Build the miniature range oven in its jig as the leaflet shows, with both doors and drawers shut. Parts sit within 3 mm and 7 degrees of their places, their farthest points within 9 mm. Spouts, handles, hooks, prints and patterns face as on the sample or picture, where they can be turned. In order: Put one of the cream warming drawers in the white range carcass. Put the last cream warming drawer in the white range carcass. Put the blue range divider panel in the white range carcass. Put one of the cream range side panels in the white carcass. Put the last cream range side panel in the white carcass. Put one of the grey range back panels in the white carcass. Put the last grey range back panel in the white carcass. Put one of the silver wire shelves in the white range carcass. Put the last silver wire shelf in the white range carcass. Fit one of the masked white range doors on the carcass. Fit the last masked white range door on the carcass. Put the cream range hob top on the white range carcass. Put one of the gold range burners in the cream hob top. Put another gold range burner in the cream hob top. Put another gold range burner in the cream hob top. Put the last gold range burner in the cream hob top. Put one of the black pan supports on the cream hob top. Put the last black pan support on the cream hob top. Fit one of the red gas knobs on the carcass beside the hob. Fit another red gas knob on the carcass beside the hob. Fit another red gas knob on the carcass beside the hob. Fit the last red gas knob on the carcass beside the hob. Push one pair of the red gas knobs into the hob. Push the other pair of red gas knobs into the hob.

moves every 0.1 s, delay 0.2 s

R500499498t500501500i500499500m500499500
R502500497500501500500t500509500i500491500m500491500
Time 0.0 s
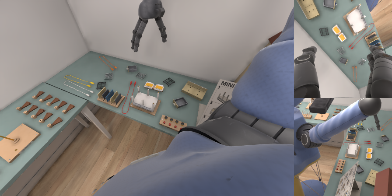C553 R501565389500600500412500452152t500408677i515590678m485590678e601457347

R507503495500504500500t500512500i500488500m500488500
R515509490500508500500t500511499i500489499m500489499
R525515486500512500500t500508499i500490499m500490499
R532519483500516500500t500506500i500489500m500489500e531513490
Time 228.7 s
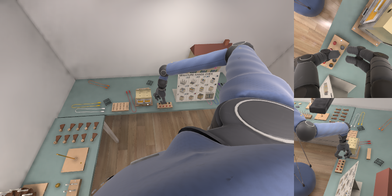C553 R528717402500600500449500586016t500480658i515518660m485518660e617575375

R500508498
R499504498e497500502
R500501499e497499502
R500499499m500499500
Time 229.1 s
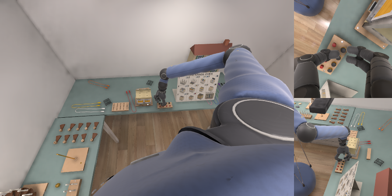C553 R529723402499600499448500585017t500480659i515518660m485519660e617578374

R500499498
hold
hold
hold
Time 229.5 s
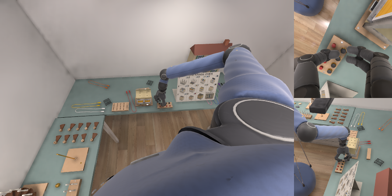C553 R529724402499600500448500585016t500480659i515519660m485518660e616578375

hold
R499501499
R499504499500500499500
R500504498
R500504499
R500503499
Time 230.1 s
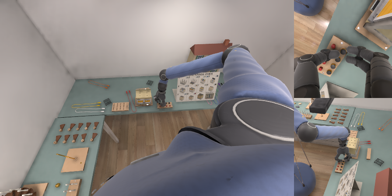C553 R529726402500600499448501585016t500480659i515519660m485518660e615579375

R499502499
R499501498
hold
hold
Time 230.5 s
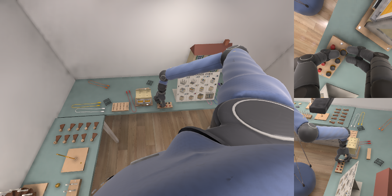C553 R529727402500600499448501585016t500480659i515519660m485518660e614580376

R500498499t500504500i500496500m500496500
Rt500505500m500495500
Rt500505500i500495500
Rt500504500i500495500m500495500
Rt500499499i500495500m500495500
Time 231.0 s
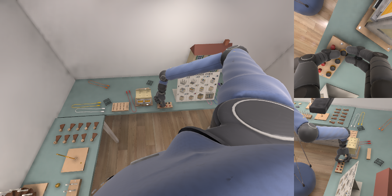C553 R529727402500600499448501585009t500483659i515515660m485515660e615580375

Rt500498499i500501500m500495500
Rt500499499m500494499
Rt500503499i500499499m500500499
Ri500497499m500501499
